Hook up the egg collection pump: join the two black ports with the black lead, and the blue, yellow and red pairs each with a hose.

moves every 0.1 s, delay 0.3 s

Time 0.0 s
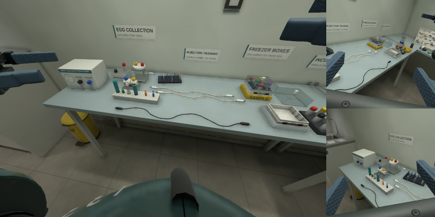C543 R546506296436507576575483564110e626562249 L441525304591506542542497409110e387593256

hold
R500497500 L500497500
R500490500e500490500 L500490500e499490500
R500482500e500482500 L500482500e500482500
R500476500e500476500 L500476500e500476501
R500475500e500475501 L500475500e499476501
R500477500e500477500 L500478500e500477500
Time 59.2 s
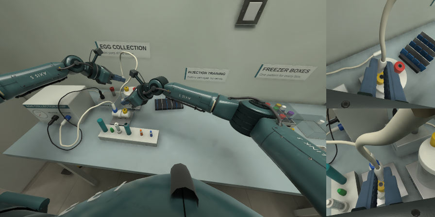C544 R452594350422558524530500595011e559562297 L447580382560557556568500426012e381545285

R500508500 L500508499
R500507501 L500507500
R500506500499499500500 L500508500499500501500
R500507500 L500510500
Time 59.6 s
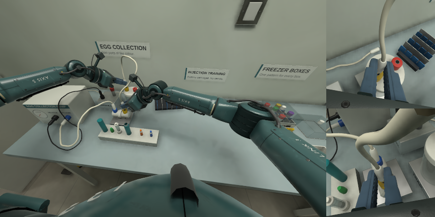C544 R451598349422558525530500595011e559564297 L448583381561557555568499426012e381546284

R501508500499500499500 L500511500
R501508500 L500511500
hold
hold
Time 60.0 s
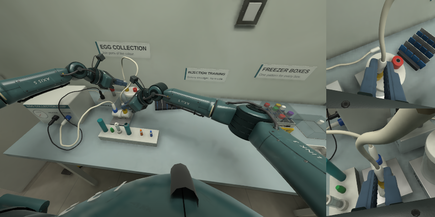C544 R451599349421557524529500596011e558565297 L448584381561557556568500426012e381546284

hold
hold
R501513500498500496500
R502519500498499495500 L499508501
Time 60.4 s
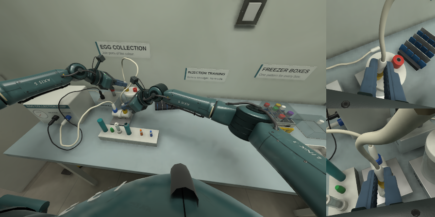C544 R451599349421556524530500596011e559566297 L448585381561557556568500427012e381547284

R503524500498499495500 L499507501
R504529500497500494500 L499507502
R504529500
R504528500
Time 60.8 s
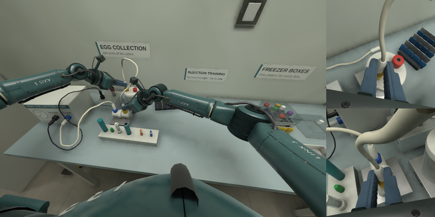C544 R451600350421557524529500596011e558566297 L448585381561557556568500427012e381547285

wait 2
R503519500497500495500 L499510501
R501513501498500497500 L499513500498500502500
R500507501498500498500 L499517499497500503500
R498502501499500499500 L499519498496500503500
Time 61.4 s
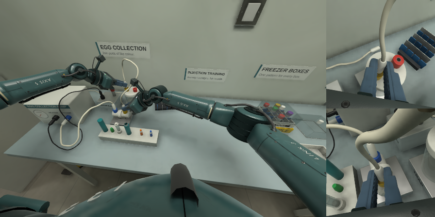C544 R451601350421557524529500596011e558567297 L448585381561557556568500426012e381547285

R498501501499500500500 L499519498
L499519498
hold
hold
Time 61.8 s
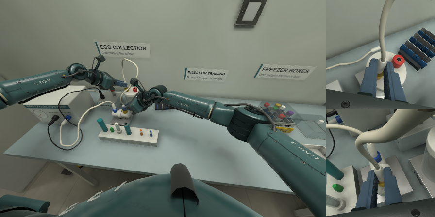C544 R451601350422557524529500596011e558566296 L448585381560556556568500427012e380547285

L500513499496501502500
L501508500497501501500
L501502501498500501500
L502498502499500500500
L502497502500500500500
L502498502
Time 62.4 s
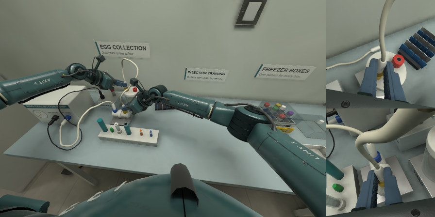C544 R451601349422557524529500596011e558566296 L448585381560557556568500427012e381546284

L502501502
L502504502
L501508501500500500500
R498501501 L501510501
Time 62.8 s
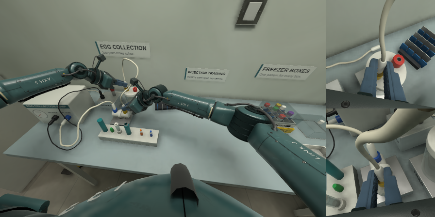C544 R451601349422557524529500596011e558566296 L448585381560558555568499427012e381546285

L501511501
hold
hold
R499501502500499500500 L500516500497501502500
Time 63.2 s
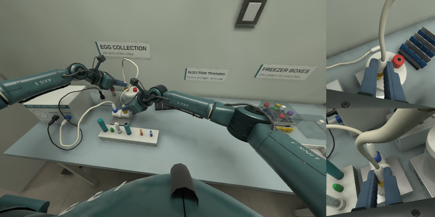C544 R451601350422557524529500596011e558566296 L448585381560557556568500427012e381547285

R500501502 L499520499496501502500
L499521498
L499521498496500503500
hold
hold
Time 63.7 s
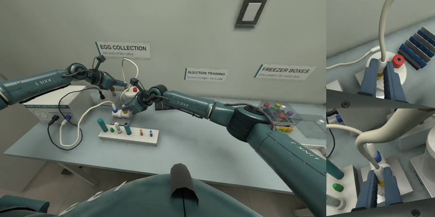C544 R451601350422557523529500596011e557567297 L448585381561557556568499426012e381547285

L500516499496501503500
L500511500497500502500
L501505501498500501500
L501500502
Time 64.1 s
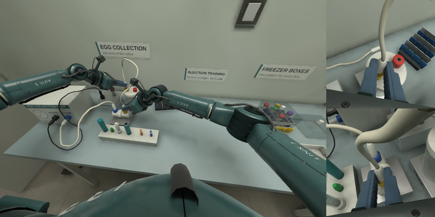C544 R451601350421557523528500596011e557567296 L448585381561557556568500427012e381547285

L501494503499500500500
L500489505501500500500e501493502
L498485508502500499500
L496482509
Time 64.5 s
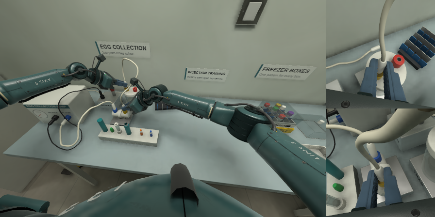C544 R451601349421557523528500596011e558566296 L448585381560559554568499427012e381546285

L497490506
hold
hold
hold
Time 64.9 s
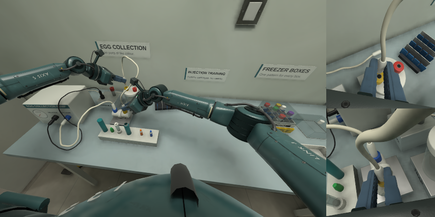C544 R451601349421557523528500596011e558566296 L447580383561557555568499426012e382545286

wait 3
L499501501
hold
hold
L500501500
hold
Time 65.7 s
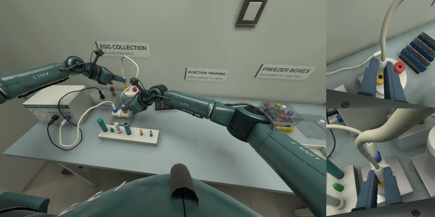C544 R451601349421557523528500596011e558566296 L447580384560557555568499427012e382545286

L501503498
L503506495
L504507494
L504507495
L502506497
L501506498
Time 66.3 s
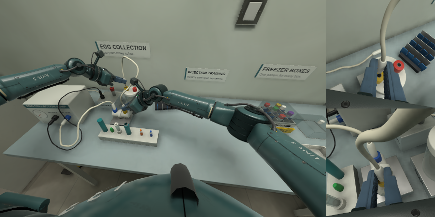C544 R451601349421557523528500596011e558566296 L448582382560557555568500427012e381545285

L500507498500500501500
L500509498
L501510498
L502511498497501501500
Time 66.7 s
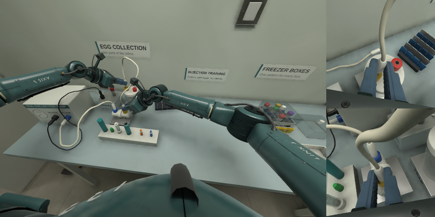C544 R451601349421557523528500596011e558566296 L448583381560556557568501427012e381546284

L502511499
L502512500
hold
L501512501
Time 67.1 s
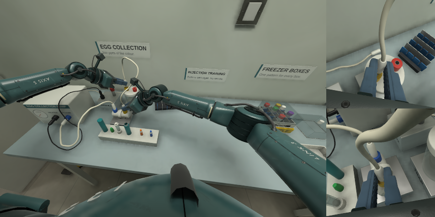C544 R451601349421557523528500596011e558566296 L448583381560556557568501427012e381546285

L500513500
L499513500
L499514499
L499514498
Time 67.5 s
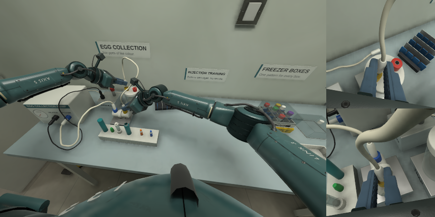C544 R451601350421557523528500596011e558566296 L448583382561556556568500427012e381546285

L500516498
L501519499
L501520499
hold
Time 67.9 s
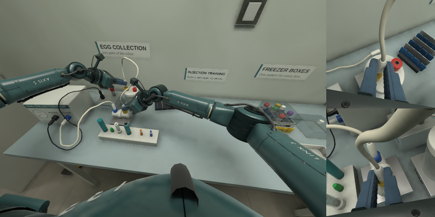C544 R451601349421557523528500596011e557566296 L448583381561555557568501427012e380546284

hold
L500521499
R499502501 L499522499
hold
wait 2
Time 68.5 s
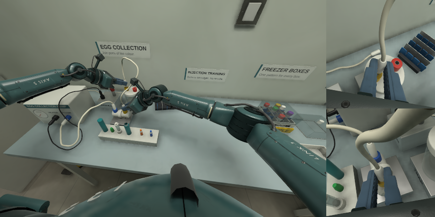C544 R451601350421557523528500596011e557567297 L448583382561554558568501427012e380547285

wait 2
L499519499
L500516499495500504500
L500513499
L499511498
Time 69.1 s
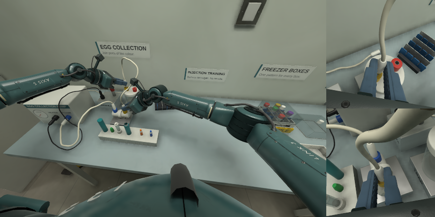C544 R451601350421557524529500596011e557566297 L448583382561554558568501427012e380547284

L498510498
L497509498
hold
L497508499
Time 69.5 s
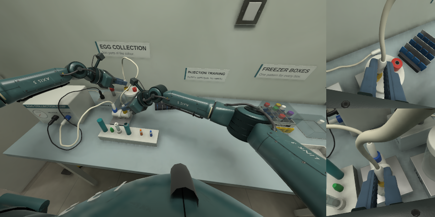C544 R451601349421557523528500596011e558566296 L448583381560556557568501427012e380546284

hold
L498507500
hold
L499507500
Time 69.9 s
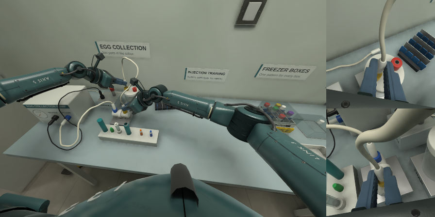C544 R451601349421557523528500596011e558566296 L448583381560557556568500427012e380546284

L499507499
L499507498
L499506498
hold
L498507497
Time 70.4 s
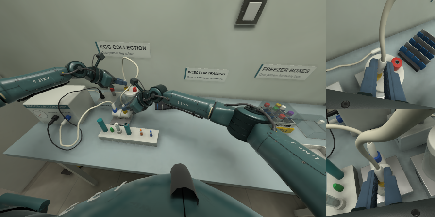C544 R451601349421557523528500596011e558566296 L448583381560557556568501427012e381545284

hold
hold
L497507499
L496507499
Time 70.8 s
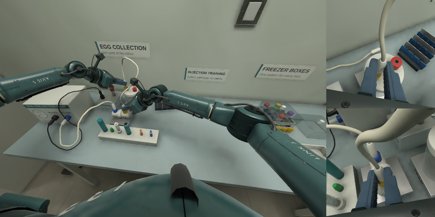C544 R451601349421557523528500596011e558566296 L448583381560557556568501427012e380545284

L496507500
L496507501
L496507502
L495507503
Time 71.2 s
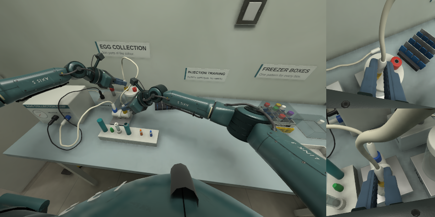C544 R451601349421557523528500596011e558566296 L448583381561557556568500427012e380546284

L496506504
L497506505
L499506505
L501506504
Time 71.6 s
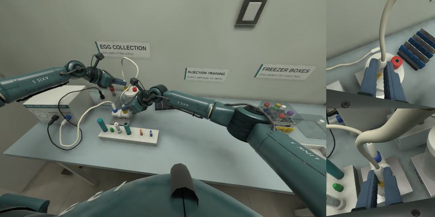C544 R451601349421557523528500596011e557566296 L447583381561557555568499426012e381546285

L503506502
L504506502
L505506501
L502503500
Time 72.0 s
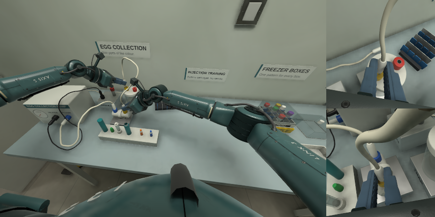C544 R451601349421557523528500596011e558566296 L447583382560558556568500427012e381546285

L501504500499500501500
L500505500498501502500
L500506500497501503500
L499507499497500503500
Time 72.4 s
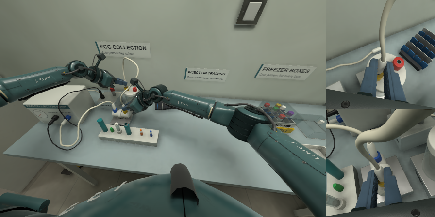C544 R451601349421557523528500596011e558566296 L448584382559559556568500427012e381545285

L499507499497499503500
L499508499497500503500
L498508499497500504500
hold
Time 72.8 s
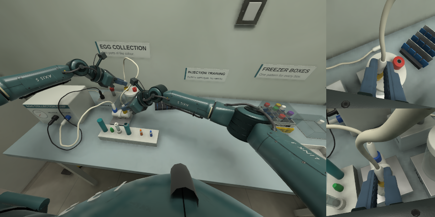C544 R451601349421557523528500596011e558566296 L448584382557561554568501427012e382545286

hold
L498507499498500502500
L497507499
L497507498
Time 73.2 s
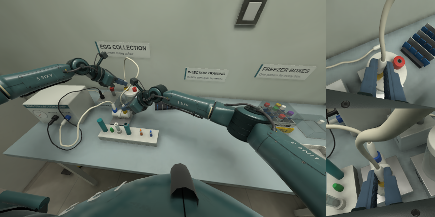C544 R451601349421557523528500596011e557566296 L448584382556563554568502427012e382544287

hold
L496507497
L495507498
L494507498
hold
L494507499
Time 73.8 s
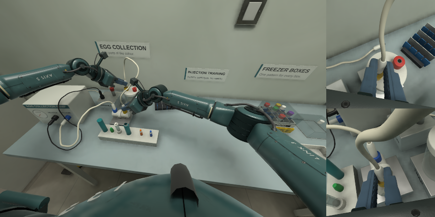C544 R451601349421557523528500596011e557566296 L448584382556563554568503427012e382544286

L494508500
hold
hold
L495507500
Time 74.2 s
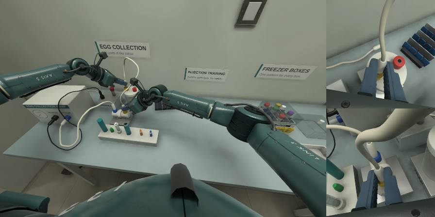C544 R451601349421557523528500596011e557566296 L448584382556563554568502427012e382544287

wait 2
L496507499
L496507498
hold
L496507497
hold
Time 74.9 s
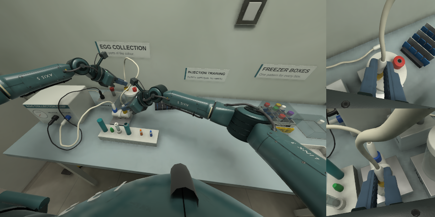C544 R451601349421557523528500596011e557566296 L448584382556563554568502427012e382544287

L495507496
L494507495
hold
L495508497
